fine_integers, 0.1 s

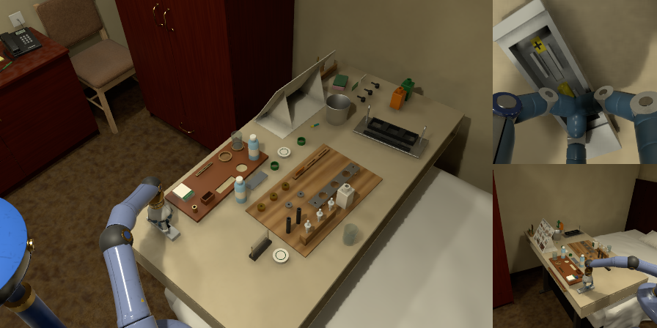R 449 459 885, 0 0 -100, 54 -84 0, 0, tips 0 -6 133, 8 4 133, -6 5 133. Base. Camera -14 -498 2332, 47 47 -74, 67 -74 -5
44879,45937,88476,-30149,-8746,59,0,0,-637,13309,761,407,13304,-550,514,13314,0,0,0

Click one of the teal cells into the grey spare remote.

44863,45946,87453,-30152,-8747,195,781,0,1163,11909,-1239,-693,11304,1550,-886,11214,-1,-5,-1
